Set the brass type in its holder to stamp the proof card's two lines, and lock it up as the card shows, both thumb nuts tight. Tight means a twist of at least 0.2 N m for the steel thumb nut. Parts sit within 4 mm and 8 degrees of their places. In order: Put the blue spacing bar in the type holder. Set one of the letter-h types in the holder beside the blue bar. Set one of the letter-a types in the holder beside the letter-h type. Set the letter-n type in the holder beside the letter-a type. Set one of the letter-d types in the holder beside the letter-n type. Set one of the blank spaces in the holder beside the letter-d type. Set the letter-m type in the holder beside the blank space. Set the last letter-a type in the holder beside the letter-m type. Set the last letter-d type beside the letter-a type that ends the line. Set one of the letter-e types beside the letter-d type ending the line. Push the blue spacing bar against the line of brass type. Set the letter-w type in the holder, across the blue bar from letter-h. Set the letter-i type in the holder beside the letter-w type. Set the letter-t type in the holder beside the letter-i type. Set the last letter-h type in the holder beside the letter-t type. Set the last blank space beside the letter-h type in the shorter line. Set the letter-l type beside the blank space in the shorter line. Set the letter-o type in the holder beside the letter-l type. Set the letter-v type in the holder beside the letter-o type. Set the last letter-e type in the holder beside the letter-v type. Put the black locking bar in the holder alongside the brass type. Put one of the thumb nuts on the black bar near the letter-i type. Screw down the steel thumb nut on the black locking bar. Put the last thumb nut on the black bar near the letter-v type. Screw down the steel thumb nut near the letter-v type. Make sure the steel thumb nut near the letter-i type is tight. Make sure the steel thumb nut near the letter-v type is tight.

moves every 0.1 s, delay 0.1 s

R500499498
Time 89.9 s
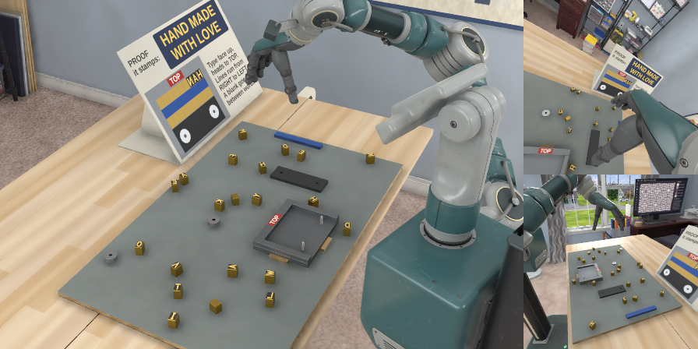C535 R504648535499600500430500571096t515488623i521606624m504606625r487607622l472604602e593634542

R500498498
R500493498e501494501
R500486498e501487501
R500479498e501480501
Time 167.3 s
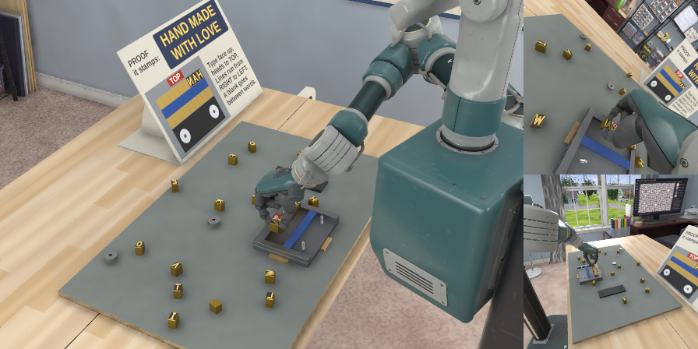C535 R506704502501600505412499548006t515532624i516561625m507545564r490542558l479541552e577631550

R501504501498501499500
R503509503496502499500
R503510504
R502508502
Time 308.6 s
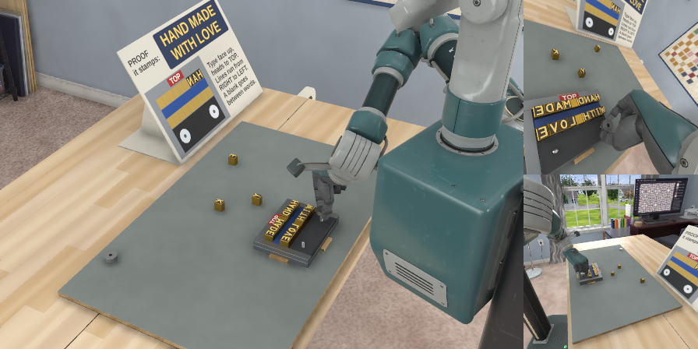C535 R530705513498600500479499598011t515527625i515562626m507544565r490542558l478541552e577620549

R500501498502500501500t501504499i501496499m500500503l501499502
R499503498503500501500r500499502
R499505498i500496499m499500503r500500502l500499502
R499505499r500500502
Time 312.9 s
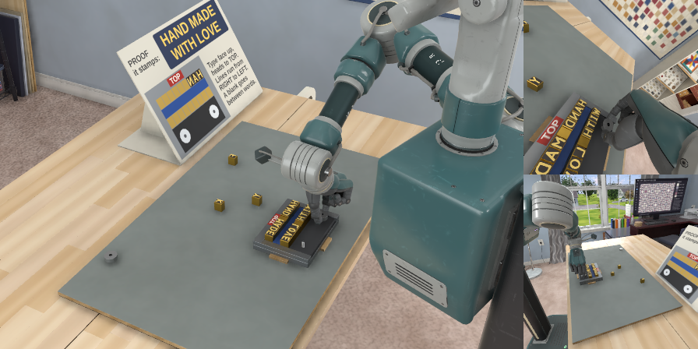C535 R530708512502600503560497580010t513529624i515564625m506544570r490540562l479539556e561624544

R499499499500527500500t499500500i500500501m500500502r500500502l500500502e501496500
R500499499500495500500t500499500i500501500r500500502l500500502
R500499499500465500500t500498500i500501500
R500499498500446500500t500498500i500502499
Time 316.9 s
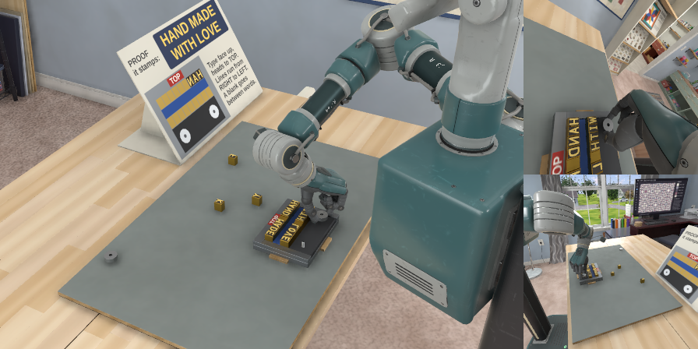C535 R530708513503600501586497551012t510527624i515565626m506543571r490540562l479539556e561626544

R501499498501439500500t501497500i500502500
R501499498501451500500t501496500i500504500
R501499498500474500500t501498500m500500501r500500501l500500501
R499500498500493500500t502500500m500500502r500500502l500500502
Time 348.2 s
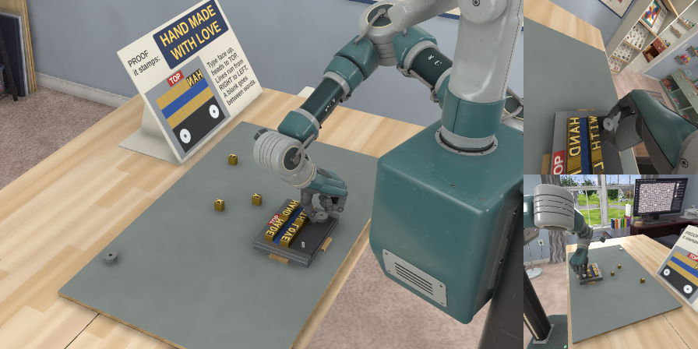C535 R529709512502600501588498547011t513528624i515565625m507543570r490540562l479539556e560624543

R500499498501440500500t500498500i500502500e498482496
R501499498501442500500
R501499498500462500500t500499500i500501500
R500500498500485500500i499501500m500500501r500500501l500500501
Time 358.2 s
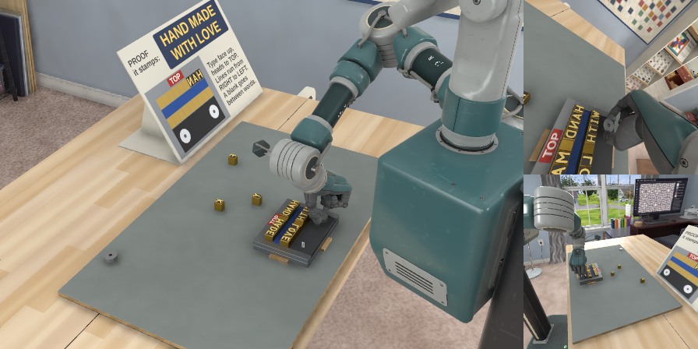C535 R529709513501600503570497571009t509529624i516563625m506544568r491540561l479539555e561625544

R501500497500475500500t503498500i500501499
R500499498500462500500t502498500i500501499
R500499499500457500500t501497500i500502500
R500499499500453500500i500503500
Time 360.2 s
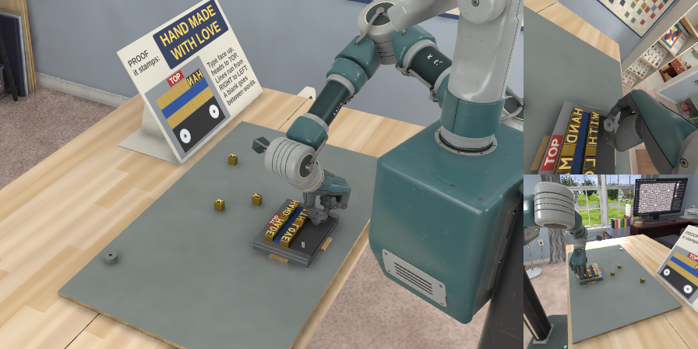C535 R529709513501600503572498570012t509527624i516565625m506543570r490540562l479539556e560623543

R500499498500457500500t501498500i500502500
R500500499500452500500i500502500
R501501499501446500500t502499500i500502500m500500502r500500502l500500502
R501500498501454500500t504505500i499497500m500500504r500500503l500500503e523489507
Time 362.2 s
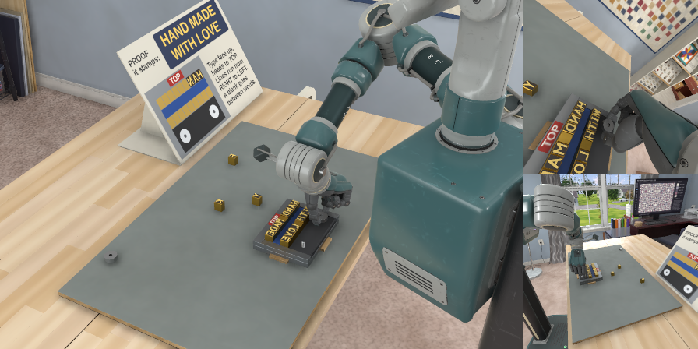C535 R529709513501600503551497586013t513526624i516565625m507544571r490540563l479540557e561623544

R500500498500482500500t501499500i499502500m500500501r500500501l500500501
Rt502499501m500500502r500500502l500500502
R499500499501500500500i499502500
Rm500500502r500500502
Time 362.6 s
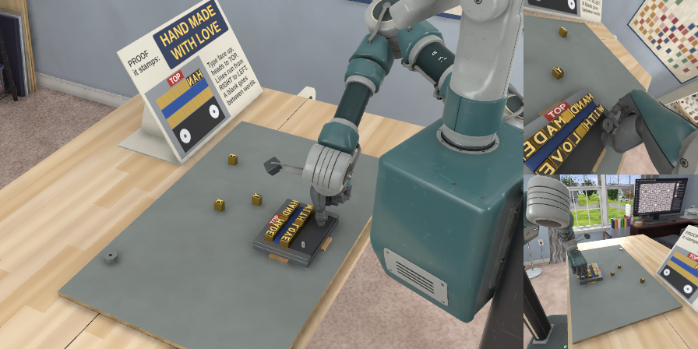C535 R530709512500600503522498598015t513525624i515567625m507544572r490540564l479540558e563620544

Rt501500500i500501500l500500501
R500495498
R500488498
R494483497500498500500t501497500i500504500
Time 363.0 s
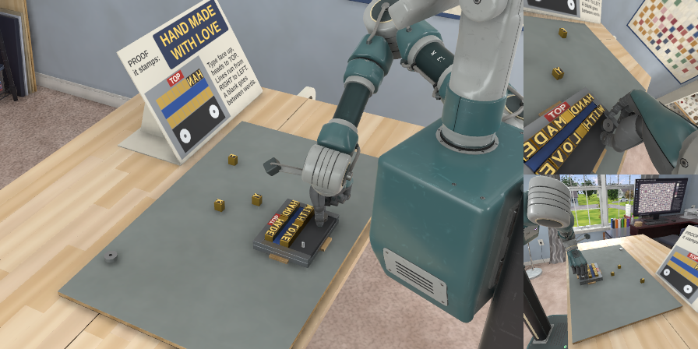C535 R529708513500600503522497597016t515525624i515569625m507544574r490540566l478540559e563620544

R483482495500494500500t500497500
R468486491500489500500t500497500i500503500e485486489
R453492487500485500500
R444496485500483499500
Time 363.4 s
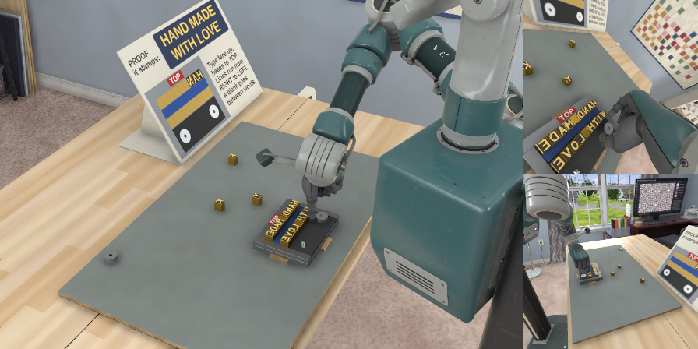C535 R523702511499600503514497599021t515522624i515572625m507544574r490540566l478540559e560615542

R441498485500483500500
R442500485500483500500
R443500485500483500500
R442500484500482501500
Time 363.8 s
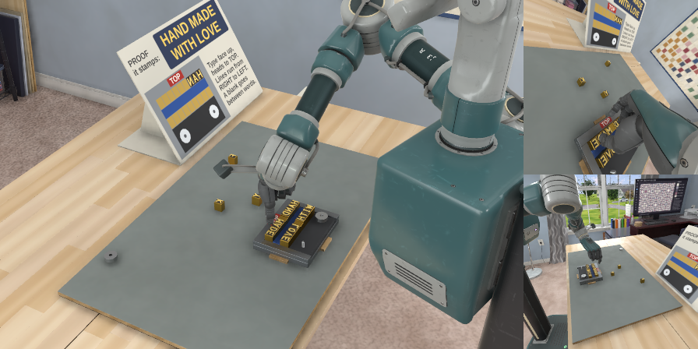C535 R500701505500600503491497600022t515521624i515572625m507544574r490540566l478540559e548614534

R441500484500482501500
R441500485500482501500
R442500485500483500500
R442500485500483501500e479516482
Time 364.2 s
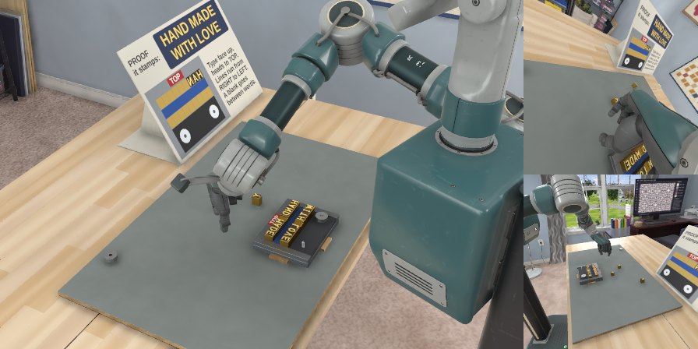C535 R479701500499600503469497595022t515521624i515572625m507544574r490540566l478540559e538616526

R442500484500482501500e481528485
R442500485500482501500e484539488
R442500485500482501500
R442502486500483501500
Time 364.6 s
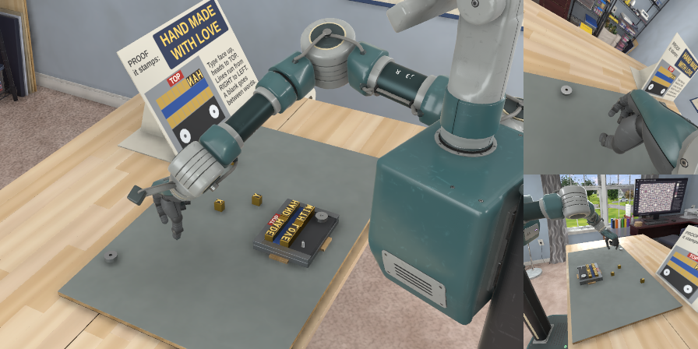C535 R452701493499600502444498583022t515521624i515572625m507544574r490540566l478540559e530626519

R442505485501483501500
R452510488501485501500
R469516492500488501500
R486516497500492501500e503562495
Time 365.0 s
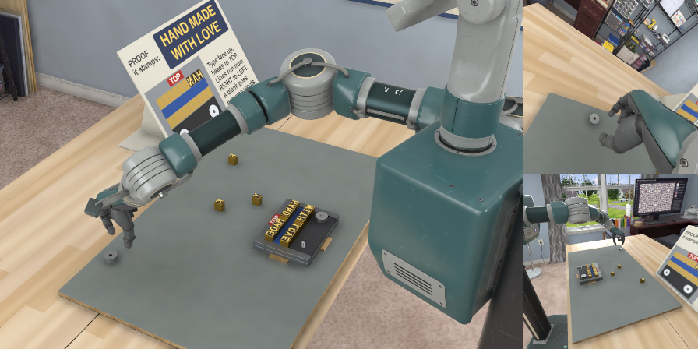C535 R429703487499600502427498568022t515521624i515572625m507544574r490540566l478540559e521633507

hold
R502505505
hold
hold
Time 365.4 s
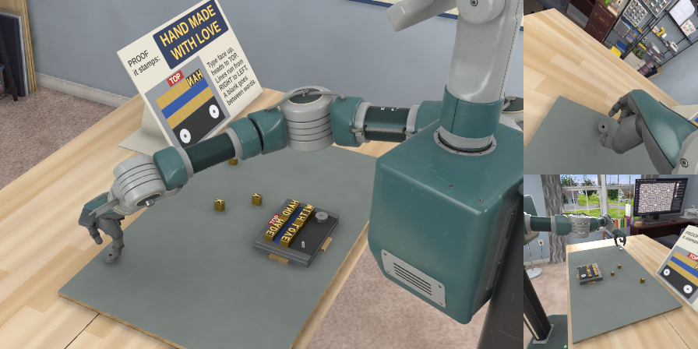C535 R425706487498600502422497563022t515521624i515572625m507544574r490540566l478540559e522648505

hold
R501510502t500501500
R501518504500499500500i500499500
R501520503
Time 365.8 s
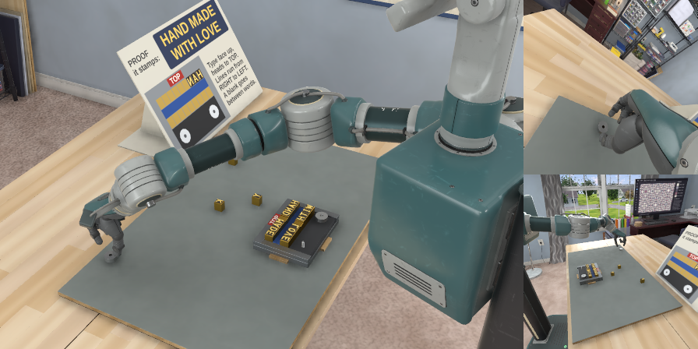C535 R425708487498600502422497563022t515521624i515572625m507544574r490540566l478540559e522649505

R501514501
R501508499
hold
hold
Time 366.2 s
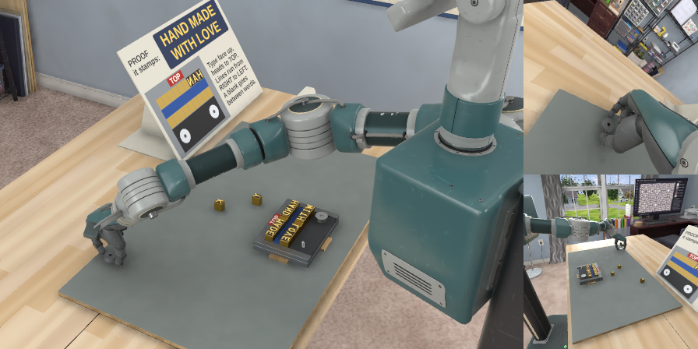C535 R425714488498600502422497562020t515522624i515572625m507544574r490540566l478540559e522652505

Rt500502500i499498500
Rt500505500i499496500
Ri500495500
Ri500495500
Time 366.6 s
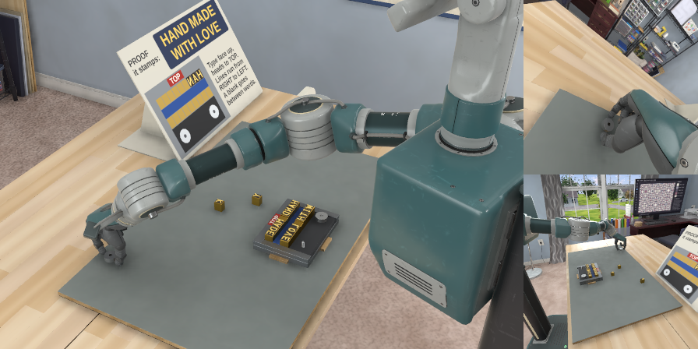C535 R425714488498600502422497562019t514523624i515570625m507544574r490540566l478540559e522652504

Rt501506500i501495500
Ri500496500
Rt501507500
Rt501507498i500495499
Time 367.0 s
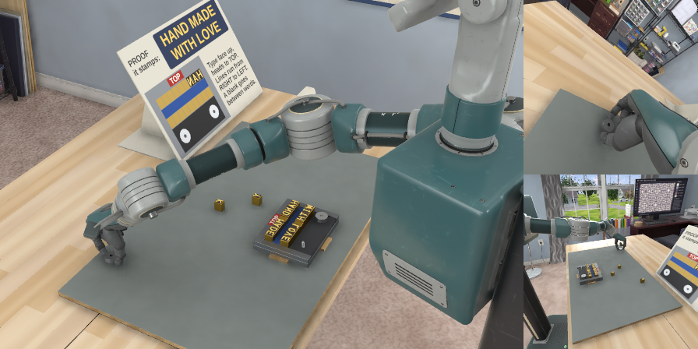C535 R425714488498600502421497562014t514524625i515564626m507544574r490540566l478540559e522652504

Rt501513497i501491498m500500498r500501498l501500498
Rt502516496i502488497m500500497r500500497
Ri502489497m500500497l501500497
Rm500500497r500500497
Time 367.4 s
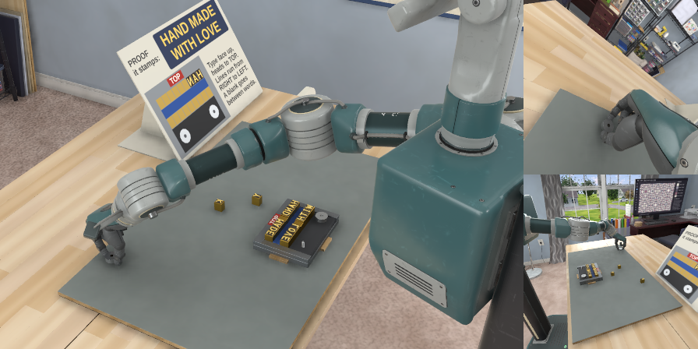C535 R425714488498600502421497562011t514527625i515561625m507544572r490540564l479540558e522652504

Rm500500497r500500497l500500498
R500499501t501513497i501491497m500500497l500500498
R500488501i501492497m500500497r500500497l500500498
R503474501t501511498i501492498m500500497l500501498
R517465500500504501500t501510498i501492498m500500497r500501497l500501498
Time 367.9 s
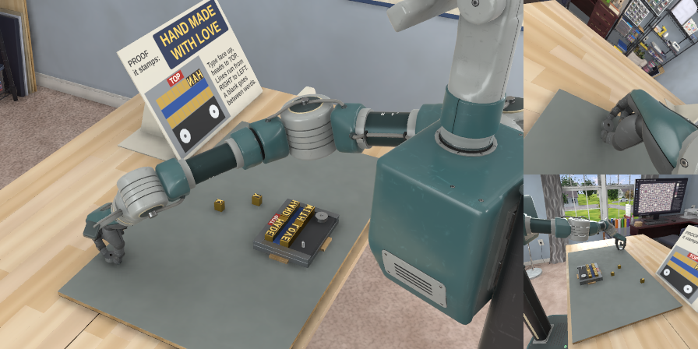C535 R425713488498600502422497562010t515528625i516562625m507544568r491540560l479540555e522651505

R533467500500508501500t501511497i501490497m500500497l500501498
R547479501500511500500t501509498i501491497l500501498
R555491502500511499500t501506498i501493498m500501499r499501499e522501531
R558498503500512499500t501505499i501494499m500501501r499502500l500501500
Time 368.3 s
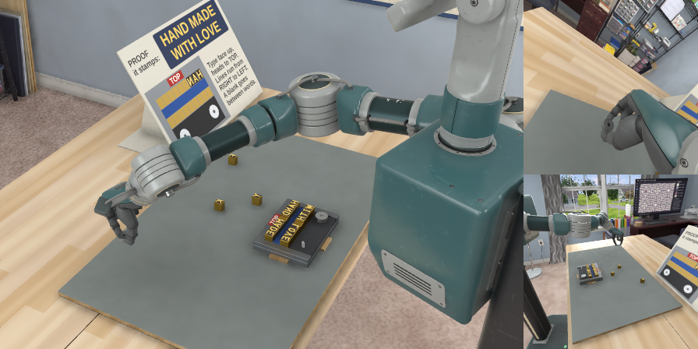C535 R436701489497600502428496569010t515528625i515563625m507544564r491541557l479541552e527645515

R558500502500512500500t500507498i501493498l500500501
R558500502500512499500t501511498i502489497
R559501502500512499500t500510498m499500499r500501499l500500499
R559501502500512499500i501490497e520493520
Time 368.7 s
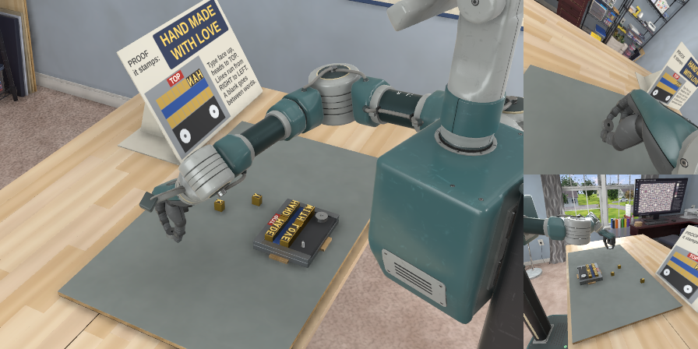C535 R459700490497600503440496580011t515528625i515562625m507545565r490542557l478542552e536647526

R558501501500512499500t500509498i501491498e517483518
R557500501500512499500t501508498i501493498e515472517
R558500501500512499500t501507498i501494498l501500501e515474515
R558500502500512499500t501505499i501495499m500500502r500499501l501499501e513473511
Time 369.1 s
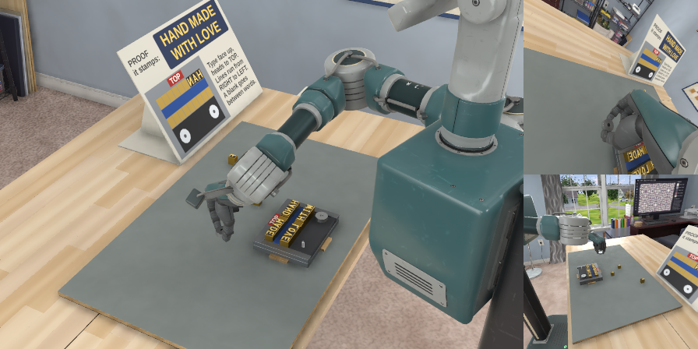C535 R480700491497600503452496588011t515528625i515563626m506545564r490543556l478542551e544641534

R558500502500512499500t500504499i500496499m500499503r500499503l501499502
R558502502500512499500t500508498i501491497e508464504
R555505501500512499500t500509498i501489497m501500500r499500500e502457499
R541508501500510499500m500501498r500501498l500501499e498466495
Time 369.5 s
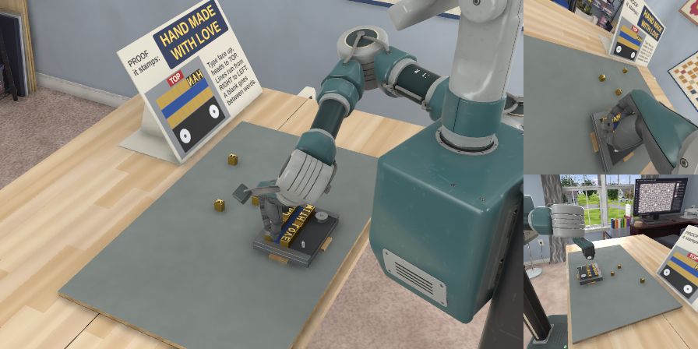C535 R506701492497600503469496595010t515528625i515563626m506544566r490542559l479541553e549631538

R527511499500507498500t501512497i502488496e497485497
R513509499m500501498r500501498l500501498e497494498
Rt501511498i502490497e498496499
Rt501512497
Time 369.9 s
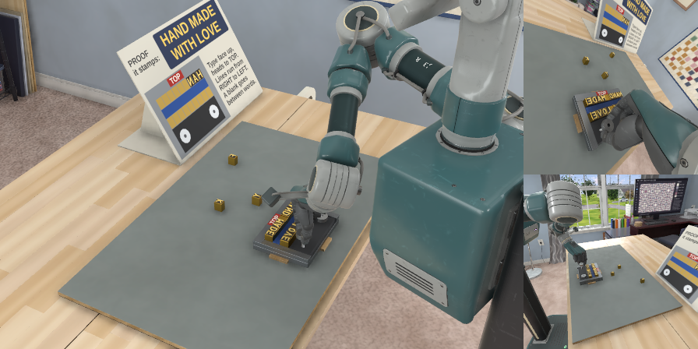C535 R519704493498600503478496598010t515528625i515562625m506545564r490543557l478542552e548622536

Rt501513497i502489497r500500499
Rt501512497i501489497
R499502498500501499500t501510497i501490497
R499504497t501509498i501491497
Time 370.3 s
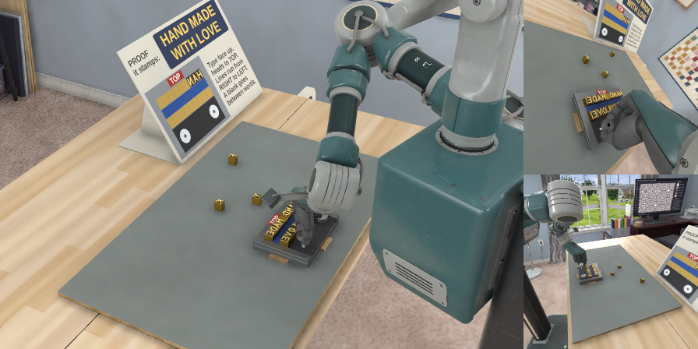C535 R519704493499600503478497598010t515528625i516562625m507545563r490543556l478542551e548621536

R499505497t501507499i501492498
R500505498m500500501r500500501l500500501
R500506499t501510497i502490497
R501506499t500509498i501492498
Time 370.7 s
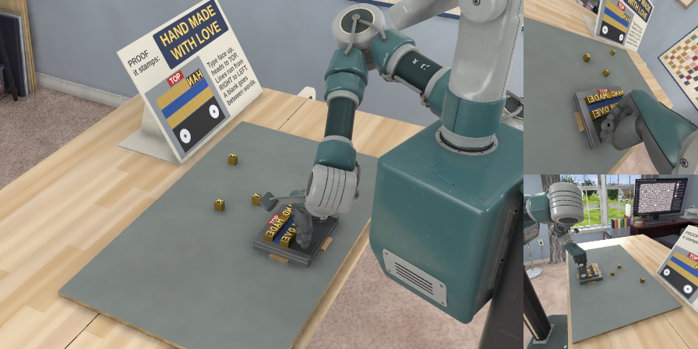C535 R518706493500600503479497598011t515527625i515562625m507545563r490543556l478542551e547623535

R501505499t500507498i501494498
Rm500499501r500500501l501499501
R499500498i501493498
Rt501510498i501491497
R499500498500504500500t502514497i502486496r500500499
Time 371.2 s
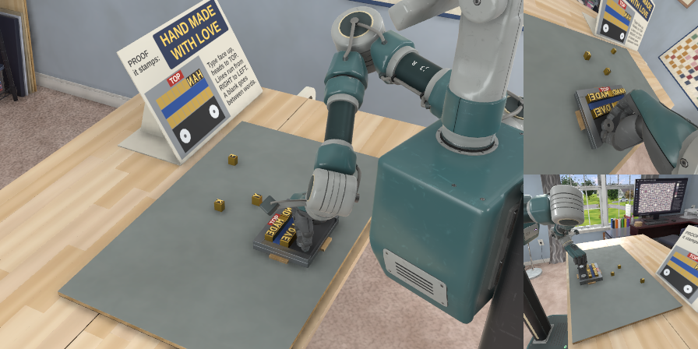C535 R519708493500600503479497598011t514528625i516562625m507544565r490543558l478541552e546624535

R500500499500524500500t502515496i503485495m500501499l500501499
R500500499500546500500t502515496r500500498e488510492
R500500498500559500500i502485495m500501498e486503489
R500499498501562500500l500500499e491497493
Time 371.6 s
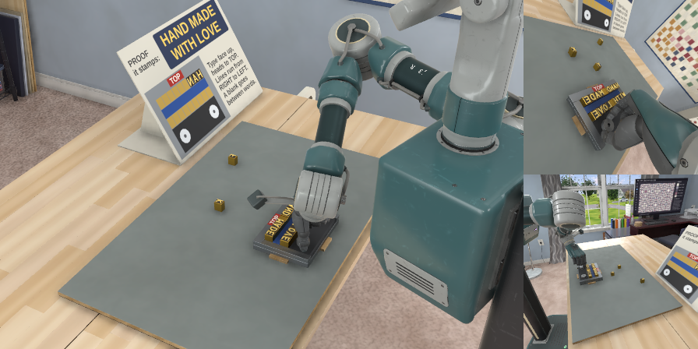C535 R519708493501600502510498599010t514528625i517562625m507545564r490543557l478542552e544627534

R500499498500563500500
R500500498500559500500t503511498i501489497
R500500498500539500500t501503499i501496499
R500499498500512500500t500499500i501500500l500500501
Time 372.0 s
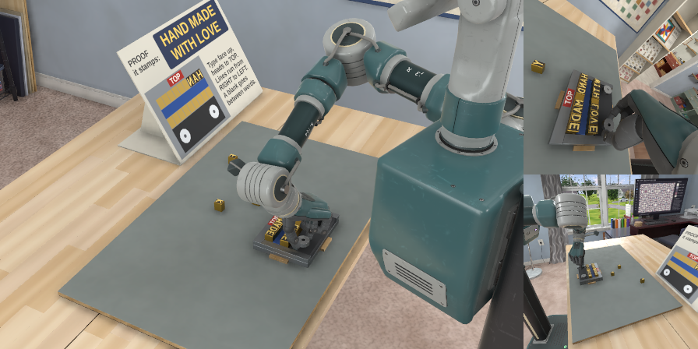C535 R519708493502600501582497557010t513529624i515563625m507545563r490543556l478542551e543629533

R500499497500479500500t500498500i501501500e495490496
R500500498500454500500t500498500i500501500
R500500498500441500500t500497500i500502500
R500500499499438500500t500496500i500503499
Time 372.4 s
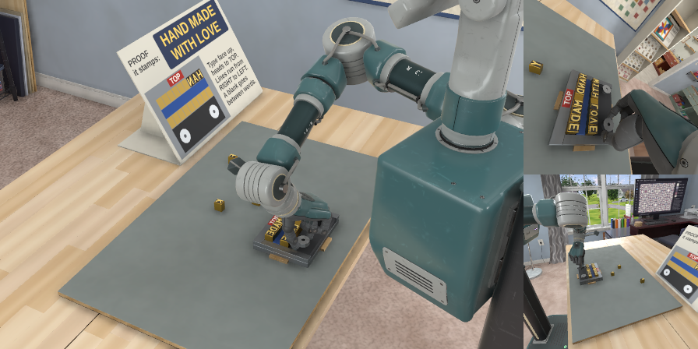C535 R519708492502600502571497571013t513527624i516565626m507545563r490543556l478542552e541627532

R500499500496438500500t500497500
R500499500494443500500t502505500i500496500m499498512r500498510l501497508
R501499499495463500500t502507500i499497500e523492515
R501500499498485501500i500496500
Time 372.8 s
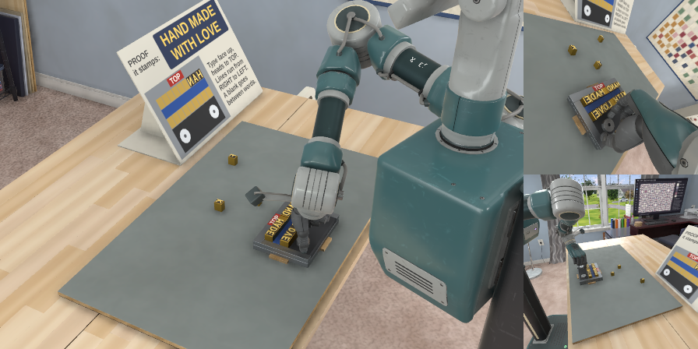C535 R519708493501600498493502600016t513524624i516567625m507544565r490542558l478541553e545619534

R500500499500497500500t500502500m500501503
R499499499501503500500t500506498i501493498m500501500r500500499l501500500
R499500499500524500500t500512497i501488497m500500497r500500497l501500497
R500500499500547501500t501516495i502485495
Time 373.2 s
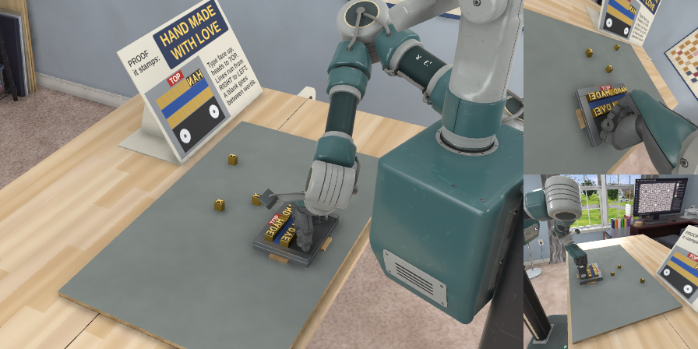C535 R519708493501600497480503598012t515527625i516565625m506543574r490541566l479539560e548619536

R500500499501560500500i502486496m500500497r500500497e489522495
R501500498501562500500m500500497r500500497l501501497
R501500498500562500500t504515496m500500497
R501500498500558500500t503510497i501490497l500500499
